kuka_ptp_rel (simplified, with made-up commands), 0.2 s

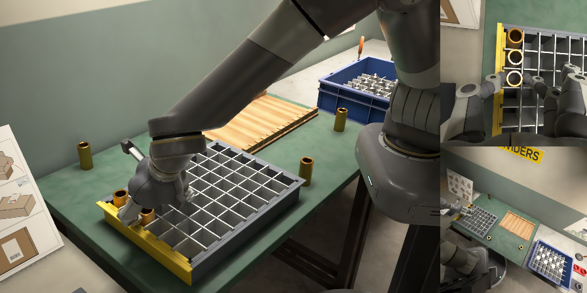R joints -53 39 -33 106 -25 39 156, 627 139 932, 32 -37 -87, -61 -78 10, 29, tips 0 -26 175, 30 100 175, 0 26 178, -30 100 175. Torso joints 767. Base. Camera 433 822 1501, 5 -86 -51, -100 -7 2

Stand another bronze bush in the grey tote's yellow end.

PTP_REL {A1 -0.14, A2 -0.55, A3 -0.18, A4 0.07, A5 -0.18, A6 0.47, A7 -0.33}
GRIP(32.2)
SET_thumb({thumb_x 0.0, thumb_y -5.8, thumb_z 1.0})
SET_middle({middle_x 0.0, middle_y 7.7, middle_z 1.8})
